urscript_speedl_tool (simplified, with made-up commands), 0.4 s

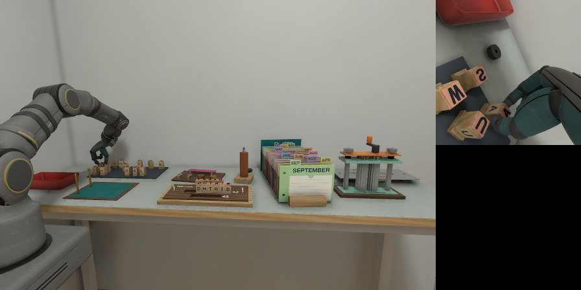R -506 254 985, 0 96 27, -100 0 -1, 6, tips 13 27 104, 13 53 105, 6 37 60. Base. Camera 292, 0 18 98, 100 2 0

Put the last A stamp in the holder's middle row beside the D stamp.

speedl(in_tool([-0.004, -0.001, -0.015, 0.00, 0.00, 0.00]), a=5)
rq_move(255)
set_thumb([0.000, 0.000, 0.000])
set_index([0.000, 0.000, 0.000])
set_middle([0.000, 0.000, -0.009])
set_base([0.000, 0.000, 0.000])
